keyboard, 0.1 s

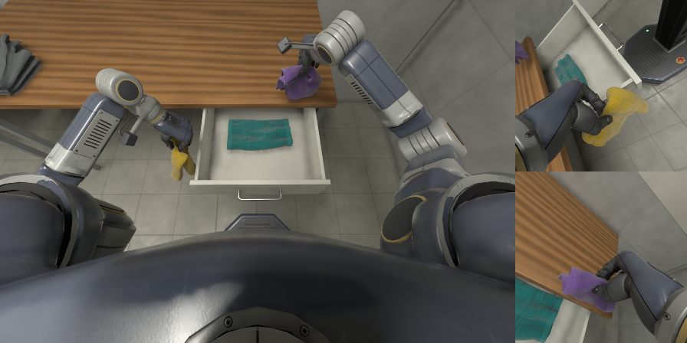R 143 422 513, 0 98 17, 0 -17 98, 6, tips 16 33 125, 22 54 126, 5 53 126, -13 49 122, -28 50 110. L -261 533 294, -34 94 -1, -94 -34 0, 4, tips 21 -28 124, 22 -47 125, 7 -45 125, -13 -47 122, -27 -49 109. Base. Head 0 69. Camera 1378, 0 93 36, 100 0 0

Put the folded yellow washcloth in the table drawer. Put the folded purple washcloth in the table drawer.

R> x6 L> d7 f3 w1 j1 x4
